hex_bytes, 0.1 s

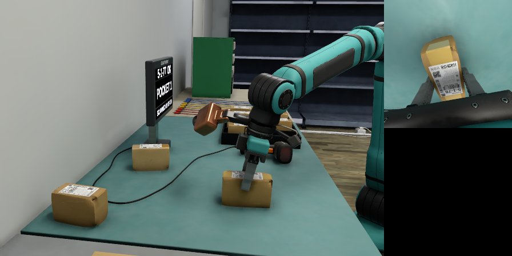R 140 337 774, -20 98 2, -12 0 -99, 55. Camera 1219, 0 26 97, 100 -2 0

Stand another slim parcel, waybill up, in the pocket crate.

7D27EF721800800800885
